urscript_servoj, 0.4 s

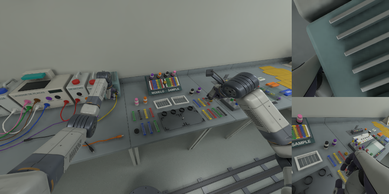R joints 34 55 -17 123 39 -101 77, 529 -342 198, 19 22 -96, 74 -67 0, 13, tips 17 28 106, 17 66 108, 6 44 74, -10 40 66, -22 39 60. L joints 57 9 -12 48 18 -96 118, 730 234 39, 36 -58 -73, 26 -69 67, 0, tips 15 -39 105, 18 -61 107, 7 -45 63, -10 -43 56, -22 -42 51. Torso joints 713. Base. Head 0 43. Camera 129 0 581, 73 0 -68, 0 -100 0
servoj([0.6006, 0.9530, -0.2951, 2.1413, 0.6744, -1.7677, 1.3469]) # right
rq_move(222) # right
set_thumb([0.017, 0.028, 0.106]) # right
set_index([0.017, 0.066, 0.108]) # right
set_middle([0.006, 0.044, 0.074]) # right
set_ring([-0.010, 0.040, 0.066]) # right
set_little([-0.022, 0.039, 0.060]) # right
servoj([0.9874, 0.1643, -0.2090, 0.8353, 0.3116, -1.6713, 2.0681]) # left
rq_move(255) # left
set_thumb([0.015, -0.039, 0.105]) # left
set_index([0.018, -0.061, 0.107]) # left
set_middle([0.007, -0.045, 0.063]) # left
set_ring([-0.010, -0.043, 0.056]) # left
set_little([-0.022, -0.042, 0.051]) # left
set_torso([0.713])
set_base([0.000, 0.000, 0.0000])
set_head([-0.0003, 0.7497])

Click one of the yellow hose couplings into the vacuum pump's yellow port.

servoj([0.6091, 0.9459, -0.3050, 2.1317, 0.6685, -1.7687, 1.3437]) # right
set_thumb([0.017, 0.027, 0.106]) # right
set_index([0.017, 0.066, 0.107]) # right
set_little([-0.021, 0.039, 0.060]) # right
servoj([1.1090, 0.0937, -0.3671, 0.6311, 0.1388, -1.6711, 2.1160]) # left
set_thumb([0.022, -0.064, 0.084]) # left
set_index([0.025, -0.032, 0.084]) # left
set_base([0.000, 0.000, 0.0004])
